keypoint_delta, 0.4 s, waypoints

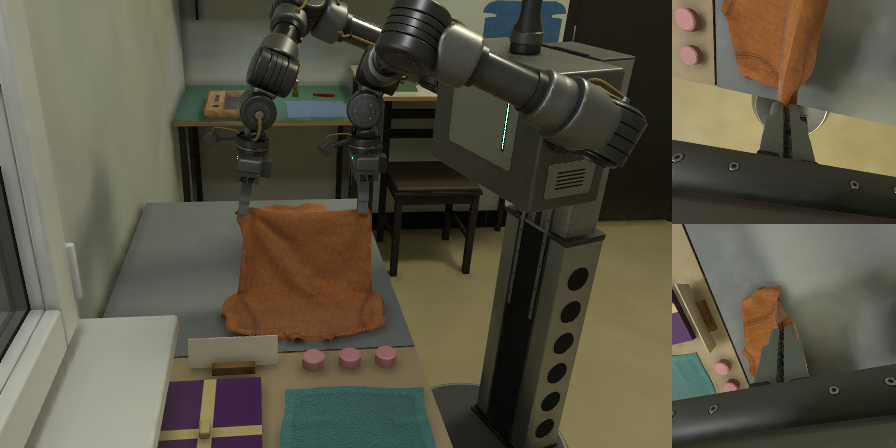R -176 543 1199, -15 99 -8, -9 6 99, 3. L 71 542 1220, 1 100 -9, -9 9 99, 4. Base. Camera 770, 1 43 90, 100 -3 0

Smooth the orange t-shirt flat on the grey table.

R507501466503500501501499491 L506501479499500504503499496 B500500464
